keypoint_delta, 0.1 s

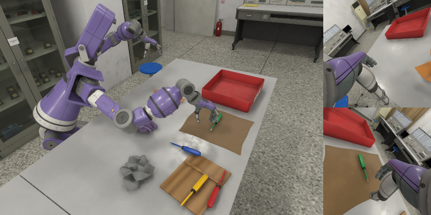R 186 646 784, 2 100 -9, 98 -1 20, 47, tips 15 16 124, 21 77 125, 4 78 125, -12 78 121. L -84 541 1377, 0 100 0, -94 0 -35, 96, tips 15 12 123, 21 -106 124, 4 -106 125, -12 -107 122. Base. Camera 1543, -2 59 81, 100 4 0

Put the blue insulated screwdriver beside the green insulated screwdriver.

R479503475510500490496500506t500501500i500499500m500499500r500500500 L500500500 B500500500
